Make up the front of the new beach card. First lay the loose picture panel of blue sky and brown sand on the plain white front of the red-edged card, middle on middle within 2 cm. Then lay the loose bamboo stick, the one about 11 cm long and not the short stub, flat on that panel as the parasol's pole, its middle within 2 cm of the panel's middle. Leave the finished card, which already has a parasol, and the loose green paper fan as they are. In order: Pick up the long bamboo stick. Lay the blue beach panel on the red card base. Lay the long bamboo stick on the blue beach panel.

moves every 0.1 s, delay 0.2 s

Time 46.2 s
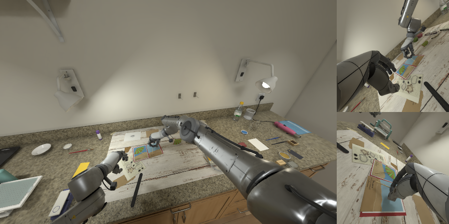C532 R469672397479598500402479500000t519547622i520558623m507548570r489545561e527578334 L436641339505594535487535407037t514476634i525423635m507422635r489457571e373624233

R503501495t502503499
R504504493t502503499
R504506493t502503499
R504507493t502503499
R503506495t502503499
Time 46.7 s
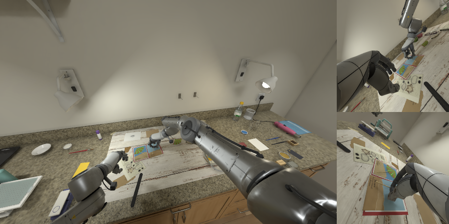C532 R470674396479598500402479500000t519547622i520558623m507548570r489545561e528578335 L436641339505593535487536407037t514476634i525423635m507422635r489457571e373624233

R502504497t502503499
Rt502503499
Rt502503499
Rt502503499
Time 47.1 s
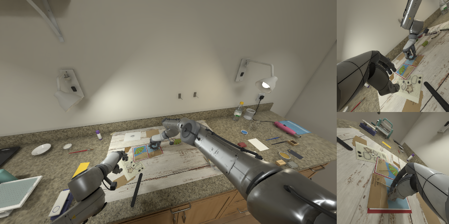C532 R470676395479598500402479500000t519547622i520558623m507548570r489545561e528581334 L436641339505593535487535407037t514476634i525423635m507422635r489457571e373624233

R502498497t502503499
Rt502503499
Rt502504499
Rt502504499
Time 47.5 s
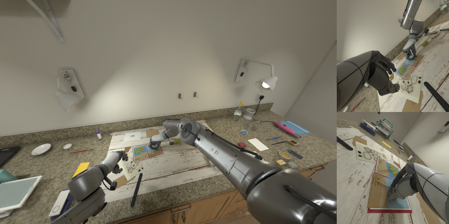C532 R470676395479598500402479500000t519547622i520558623m507548570r489545561e527581334 L436641339505593535487535407037t514476634i525423635m507422635r489457571e373624233

Rt502503499
R502498497t502503499i500496498
R503498496t502503499
R503497496t502503499
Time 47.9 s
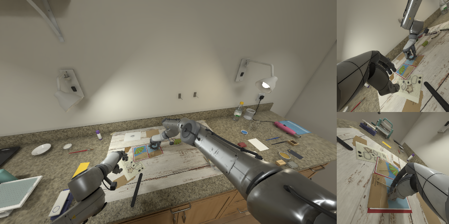C532 R470676395479598500402479500000t519547622i520558623m507548570r489545561e528581334 L436641339505593535487535407037t514476634i525423635m507422635r489457571e373624233

Rt502503499
Rt502503499
Rt502503499
Rt502502499i501497499
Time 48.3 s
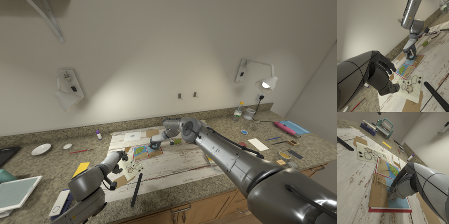C532 R471676394479598500402479500000t519547622i519558623m507548570r489545561e529579335 L436641339505593535487535407037t514476634i525423635m507422635r489457571e373624233

R501500498t500501500i500499500
R500500499t500499500i500501500
hold
R500499498t500499500i500501500
Rt500498500i500502500
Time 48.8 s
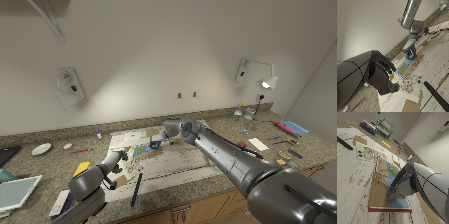C532 R470677395479598500402479500000t519546622i520559623m507548570r489545561e528581334 L436641339505593535487535407037t514476634i525423635m507422635r489457571e373624233

R502497497t499494500i499504500m500500502r500499503
R502494498t499491500i499507500m500499505r500499506
R502490498t499491500i499508501r500498507
R502483497t499494500i499505501m500500502r500499506
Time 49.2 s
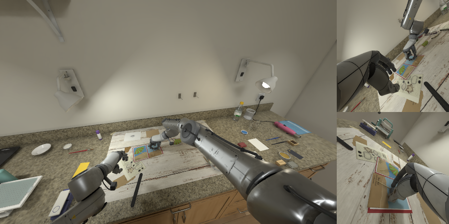C532 R470676395479598500402479500000t518542622i519562623m507548571r489545563e528581334 L436641339505593535487535407037t514476634i525423635m507422635r489457571e373624233

R504476497501501500500i500501500m500500502
R511472496502503499500i500499500m500500506r500500502
R521470494503505499500
R535472491506507499500m500500502
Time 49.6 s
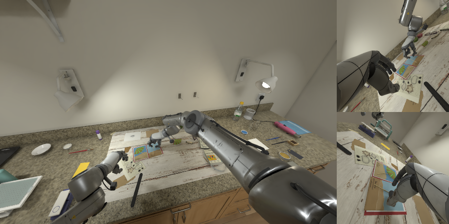C532 R471669394479598501402479501007t517534622i518568624m507547575r489543570e531571337 L436641339506593535487535407037t514476634i525423635m507422635r489457571e373624233

R546475489508509499500m500500501
R550477487508511499500
R550477487508511498500
R550478487508511498500
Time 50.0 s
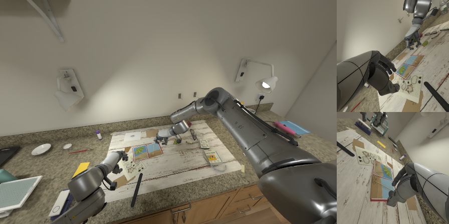C532 R486658391482597514403480511007t517534622i518568624m507546580r489543571e549549342 L436641339506593535487536407037t514476634i525423635m507422635r489457571e373624233

R548479488508510498500
R541483489507509499500
R531486491506507499500
R517493495
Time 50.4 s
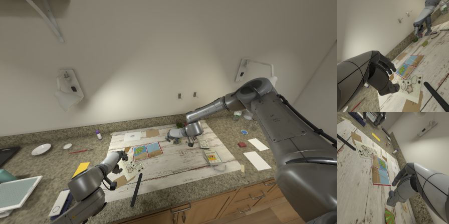C532 R507649387488595529405481524007t517534622i518568624m507546580r489543571e578539338 L436641339506593535487536407037t514476634i525423635m507422635r489457571e373624233

R505497498 L499500499
R499499500500500500500
hold
hold
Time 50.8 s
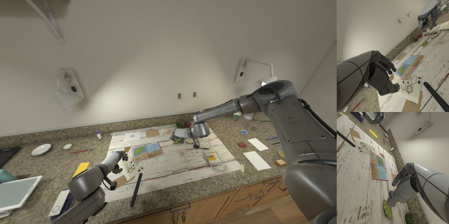C532 R513646386490594533406480528007t517534622i518568624m507546580r489543571e591540333 L435641339505594535487535407037t514476634i525423635m507422635r489457571e373624233

hold
R501499498
R500500499
R499500499
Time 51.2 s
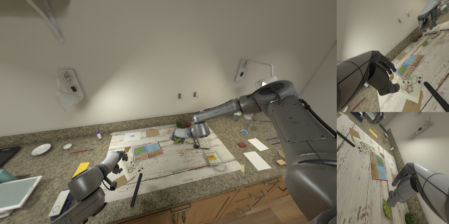C532 R513646386490594533406480528007t517534622i518568624m507546580r489543571e592540333 L436641339505593535487535407037t514476634i525423635m507422635r489457571e373624233

R499500499
hold
L501499499
hold
hold
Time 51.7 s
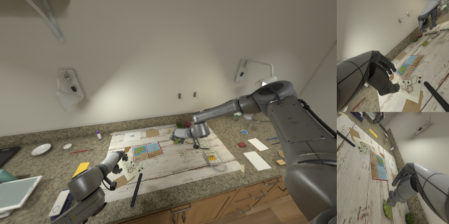C532 R513647386490594533406481528007t517534622i518568624m507546580r489543571e592540333 L436641339505594535487535407037t514476634i525423635m507422635r489457571e373624233

hold
hold
hold
hold
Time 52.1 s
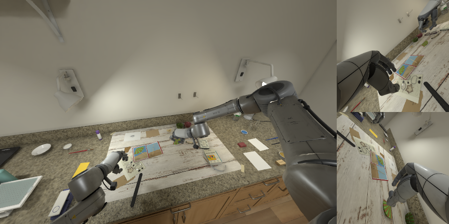C532 R513647386490594533406480528007t517534622i518568624m507546580r489543571e591540333 L436641339505594535487535407037t514476634i525423635m507422635r489457571e373624233

hold
hold
hold
hold
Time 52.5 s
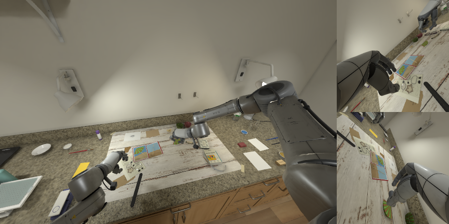C532 R513647386490594533406480528007t517534622i518568624m507546580r489543571e591540333 L436641339505594535487535407037t514476634i525423635m507422635r489457571e373624233

done
